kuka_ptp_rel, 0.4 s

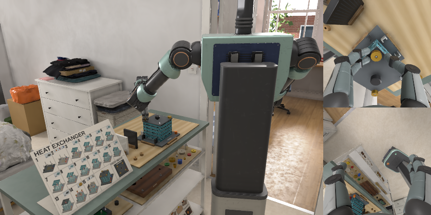R joints 36 -10 77 -9 -113 148, 583 -167 226, -1 0 -100, -83 -56 1, 126, tips 0 -80 143, 12 78 144, -12 79 144. L joints 12 42 82 42 -96 -168, 466 505 158, 0 0 -100, 95 30 0, 32, tips 0 25 145, 12 -24 147, -12 -24 147. Torso joints 917. Base. Camera -1007 158 759, 93 15 -33, 15 -99 -3

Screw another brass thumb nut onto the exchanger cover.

L: PTP_REL {A1 -0.09, A2 0.50, A3 0.85, A4 0.56, A5 -0.58, A6 0.52}
L: GRIP(34.8)
L: SET_middle({middle_x 0.0, middle_y 2.7, middle_z 0.1})
